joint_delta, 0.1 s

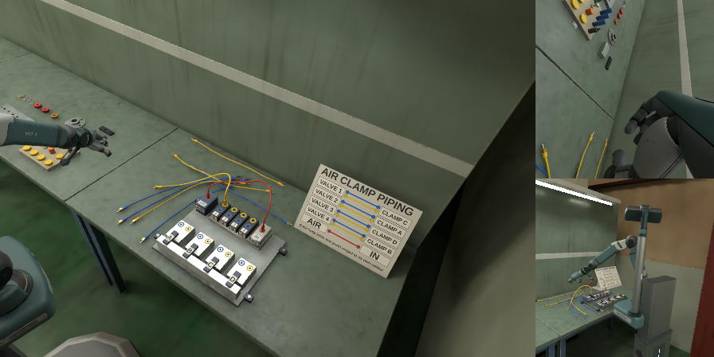R joints -35 11 120 -2 -53, 527 302 311, 59 -17 -79, 27 96 0, 15, tips 17 26 106, 17 68 108, 6 43 74. Torso joints 698. Base. Camera 195 -747 1156, 55 46 -70, 70 -71 9

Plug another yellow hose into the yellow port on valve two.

R501501499500500501t500500500i500501499m500500500 B465502434
